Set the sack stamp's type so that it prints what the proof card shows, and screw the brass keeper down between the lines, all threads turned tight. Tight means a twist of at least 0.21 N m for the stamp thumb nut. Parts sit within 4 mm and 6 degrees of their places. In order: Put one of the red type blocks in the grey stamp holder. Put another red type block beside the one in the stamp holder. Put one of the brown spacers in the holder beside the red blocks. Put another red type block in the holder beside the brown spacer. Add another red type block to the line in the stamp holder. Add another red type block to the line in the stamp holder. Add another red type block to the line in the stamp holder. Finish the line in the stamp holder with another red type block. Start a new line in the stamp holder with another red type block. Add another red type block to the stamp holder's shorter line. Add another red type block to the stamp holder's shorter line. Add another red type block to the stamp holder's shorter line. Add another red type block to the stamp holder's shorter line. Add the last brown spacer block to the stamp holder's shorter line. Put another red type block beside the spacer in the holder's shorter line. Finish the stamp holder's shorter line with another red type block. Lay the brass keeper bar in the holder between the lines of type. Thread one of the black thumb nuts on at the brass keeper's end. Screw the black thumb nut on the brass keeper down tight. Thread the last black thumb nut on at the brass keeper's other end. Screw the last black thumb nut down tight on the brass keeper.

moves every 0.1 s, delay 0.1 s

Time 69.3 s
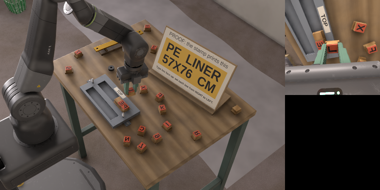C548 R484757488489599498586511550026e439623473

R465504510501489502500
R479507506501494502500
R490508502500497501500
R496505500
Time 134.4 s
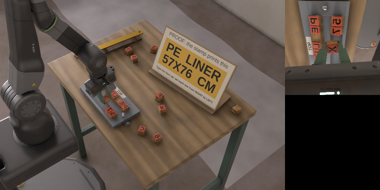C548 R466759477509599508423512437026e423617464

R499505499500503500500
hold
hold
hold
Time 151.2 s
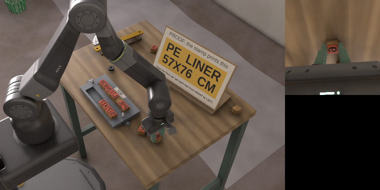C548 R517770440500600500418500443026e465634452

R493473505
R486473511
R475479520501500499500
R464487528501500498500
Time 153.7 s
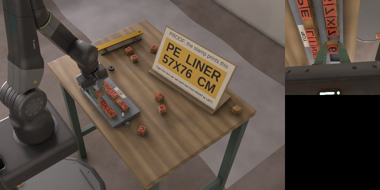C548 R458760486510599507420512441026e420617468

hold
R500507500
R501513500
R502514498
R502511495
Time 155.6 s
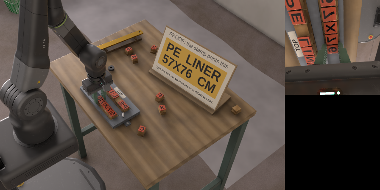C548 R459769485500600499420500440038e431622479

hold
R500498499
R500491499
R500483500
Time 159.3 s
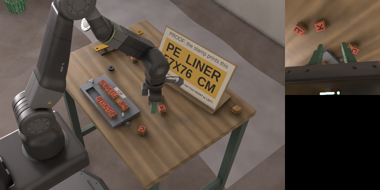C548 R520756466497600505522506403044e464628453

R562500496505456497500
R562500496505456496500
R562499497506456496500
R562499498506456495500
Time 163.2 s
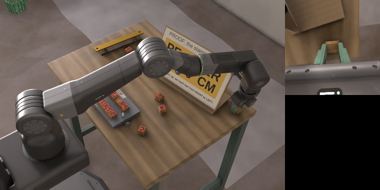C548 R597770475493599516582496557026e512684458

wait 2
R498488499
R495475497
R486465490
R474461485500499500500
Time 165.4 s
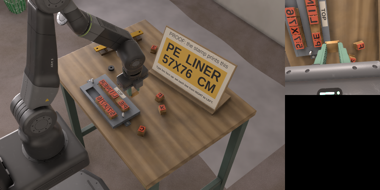C548 R487752483499598519580489559026e438618451

R438507514501499500500
R442509514
R451511513
R463511511
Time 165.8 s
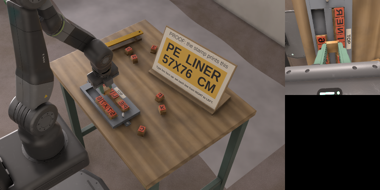C548 R461756489500598520579488560026e427616452

R477510507
R488509504
R496505502
hold
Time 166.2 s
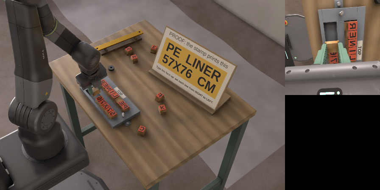C548 R454760491499598520579488560026e426617456

hold
R500500500
R500501500
R500507500
R501513500501499499500
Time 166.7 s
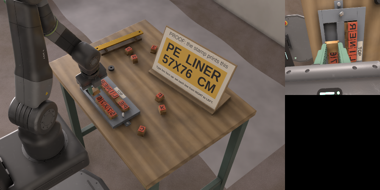C548 R454760491499598520579488560026e427617458

R502514499
R502511496
R501507496
R500504498499500501500
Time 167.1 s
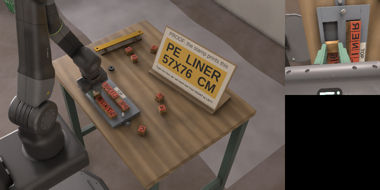C548 R455766490500598521579487560026e431620464

R500505499496500506500
R501507500494500510500
R501505500495500507500
hold
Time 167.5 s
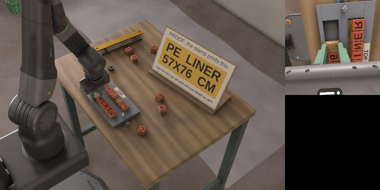C548 R456769490491598515580499561026e436622468

R499500499
hold
hold
hold
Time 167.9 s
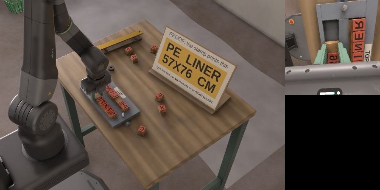C548 R455769490490599514580499561026e436622468

hold
hold
R500500500500500500518
hold
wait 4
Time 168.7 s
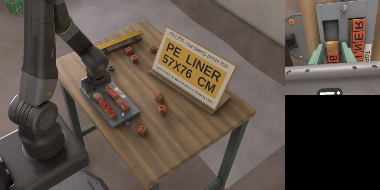C548 R455769490490599514580499561044e436622468

R500499499
R500491499
R501483498500499500500
R510481490500496499500
R521483480499493498500
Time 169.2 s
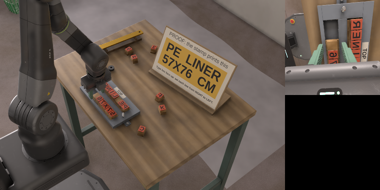C548 R457763488491599514578499563044e433619461

R534490468498490497500
R544496460497486495500
R549500456496484495500
R550501454496484495500
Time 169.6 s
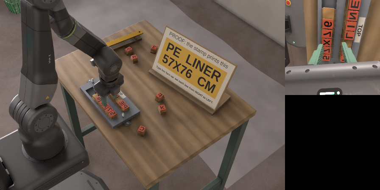C548 R476760472494599509564497577044e440619454

R549500455496484495500
R546500457495485496500
R540502463495487497500
R532503470497489497500
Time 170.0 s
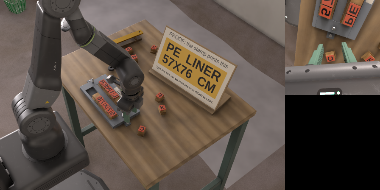C548 R496760454498600502545499589044e451621449

R521505481498493497500
R511507490498497498500
R505505496499498499500
R501502499
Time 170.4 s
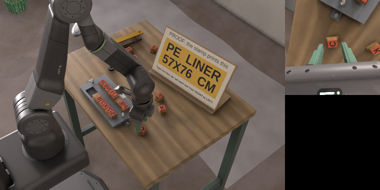C548 R502763449500600500539500592044e456623448

hold
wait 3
R500500500
hold
hold
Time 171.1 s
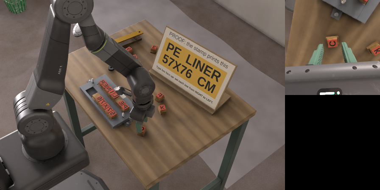C548 R503763449500600500538500592044e457624448

R499505500
R499511500500499500500
R499514500
R499514500
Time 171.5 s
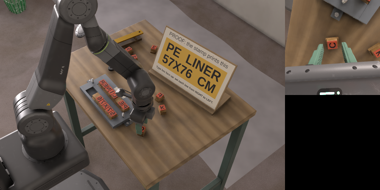C548 R502767449500600500537500593044e461626450

R499510500
R499506500
hold
hold
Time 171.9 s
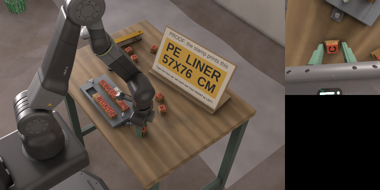C548 R502770449500600500537500593044e464628451

R499499500500500500469
hold
hold
hold
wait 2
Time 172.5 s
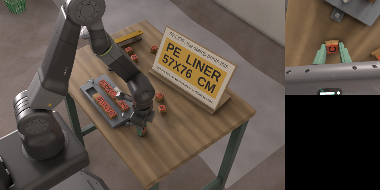C548 R502770449500600500537500593026e464627451

hold
hold
R499489500
R498477501
R492472506500502499500
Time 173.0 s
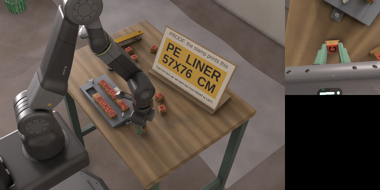C548 R502766449500600500537500593026e459625449

R485473514500505499500
R472481526501508499500
R461490536502512498500
R455496542503514498500
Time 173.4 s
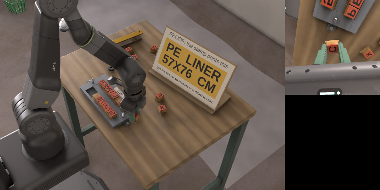C548 R491757460503600501549498587026e443619449

R452499544503514498500
R452500545503514498500
R452500545503515499500
R454500543504514499500
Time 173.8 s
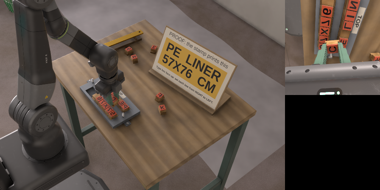C548 R469757479507600503567493574026e429617453

R457500540504513499500
R463503533503511500500
R472506527503509500500
R483508517502506500500
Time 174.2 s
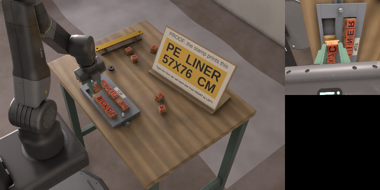C548 R453758494510599506578489561026e422617459

R492508508
R497506502
hold
hold
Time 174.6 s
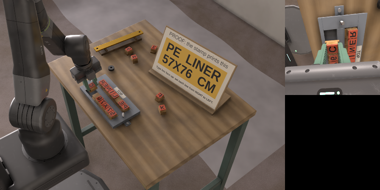C548 R451760496510599507579488560026e422618462

hold
hold
hold
R501500499
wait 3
R500506500
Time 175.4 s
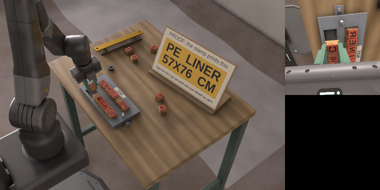C548 R451760496510599507579488560026e422618463

R501513499501501500500
R502514498
R503511496
R501506496
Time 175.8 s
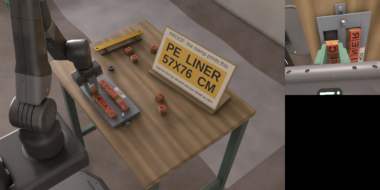C548 R452766495510599507580488559026e424621470

R500504497
R501505499496500504500
R502507500493500509500
R501505500495500508500
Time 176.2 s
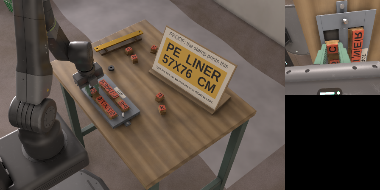C548 R452769495503600502580496559026e427623474

R500501500
hold
hold
R500500499500500500518
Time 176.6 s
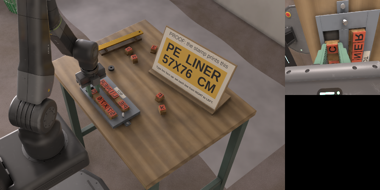C548 R452769495500600501580499559026e428623474

hold
hold
hold
hold
hold
